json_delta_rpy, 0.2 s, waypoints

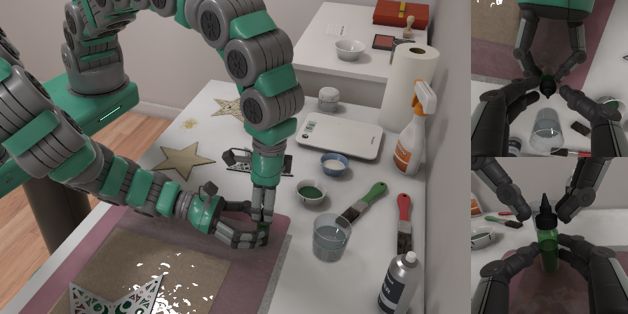R 727 -51 42, 96 24 -17, 24 -97 0, 20, tips 0 -20 145, 12 17 146, -12 18 146. L 732 -46 98, 0 0 -100, -29 96 0, 26, tips 0 22 145, 12 -21 147, -12 -21 147. Camera 965 -598 678, -38 70 -61, 88 48 0

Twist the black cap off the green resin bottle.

{"right": {"position": {"x": -0.5, "y": -0.3, "z": -0.3}, "rotation": {"roll": 0.0, "pitch": 0.1, "yaw": 0.0}, "grip": 0.04, "thumb": {"thumb_x": 0.0, "thumb_y": 14.9, "thumb_z": -5.7}, "index": {"index_x": 0.0, "index_y": -13.3, "index_z": -4.8}, "middle": {"middle_x": 0.0, "middle_y": -12.3, "middle_z": -4.7}}, "left": {"position": {"x": -0.2, "y": -0.6, "z": 0.6}, "rotation": {"roll": -1.1, "pitch": 0.0, "yaw": 0.0}, "grip": 0.11, "thumb": {"thumb_x": 0.0, "thumb_y": -6.7, "thumb_z": 0.0}, "index": {"index_x": 0.0, "index_y": 7.6, "index_z": 0.0}, "middle": {"middle_x": 0.0, "middle_y": 7.6, "middle_z": 0.0}}}
